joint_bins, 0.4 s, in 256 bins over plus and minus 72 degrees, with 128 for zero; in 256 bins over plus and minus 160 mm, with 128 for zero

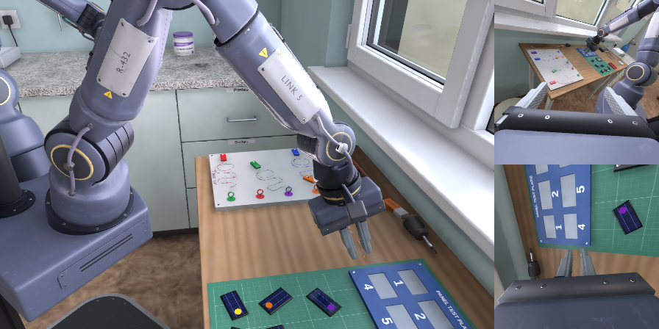R joints 64 17 6 108 -35 20 -78, 281 -610 42, 17 -31 -93, -69 63 -34, 16. L joints -4 15 -8 115 54 70 73, 379 50 249, -4 -93 -38, -95 -7 29, 110. Torso joints 482. Camera -228 -743 500, 69 51 -50, 60 -80 0

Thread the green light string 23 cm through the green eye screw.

111 120 129 136 123 134 147 36 128 128 128 128 128 128 128 255 128
